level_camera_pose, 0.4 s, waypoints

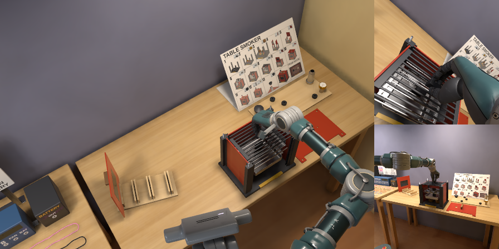R 177 1231 835, -1 100 1, -58 -2 82, 5, tips 17 36 124, 23 56 125, 6 56 125, -9 40 59, -20 38 54. Base. Camera 1477, -7 81 59, 100 9 0
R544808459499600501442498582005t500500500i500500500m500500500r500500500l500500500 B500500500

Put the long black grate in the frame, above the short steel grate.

R544817459499600501442498582000t503537479i496478489m499482490r500500499l501500500
